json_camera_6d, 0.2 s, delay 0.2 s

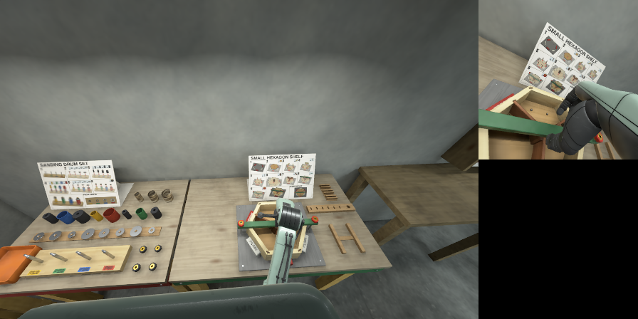R 191 284 782, 1 74 67, 31 -64 70, 29, tips 19 23 149, 20 90 150, 8 52 89, -13 48 79. Base. Head 86 42. Camera 902, 0 -74 -67
{"arm": {"position": [0.191, 0.284, 0.782], "rotation": [-0.950, -0.201, 0.239, 0.312, -0.639, 0.703], "gripper": 0.029, "thumb": [0.019, 0.023, 0.149], "index": [0.020, 0.090, 0.150], "middle": [0.008, 0.052, 0.089], "ring": [-0.013, 0.048, 0.079]}, "base": [0.000, 0.000, 0.000], "head": [1.501, 0.733]}

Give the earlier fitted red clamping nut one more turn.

{"arm": {"position": [0.142, 0.287, 0.780], "rotation": [-0.992, 0.083, -0.099, -0.129, -0.661, 0.739], "gripper": 0.029, "thumb": [0.019, 0.024, 0.149], "index": [0.020, 0.089, 0.150], "middle": [0.007, 0.053, 0.089], "ring": [-0.013, 0.048, 0.079]}, "base": [0.000, 0.000, 0.000], "head": [1.500, 0.733]}
